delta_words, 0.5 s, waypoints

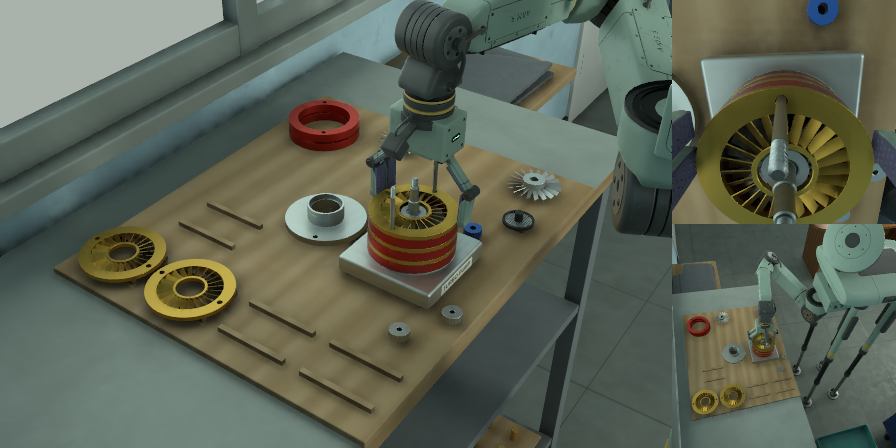R 112 683 982, 0 100 0, 78 0 -63, 117. Base. Camera 780, 0 59 81, 100 1 0

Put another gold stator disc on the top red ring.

R right 3 up 4 away 3 open 3
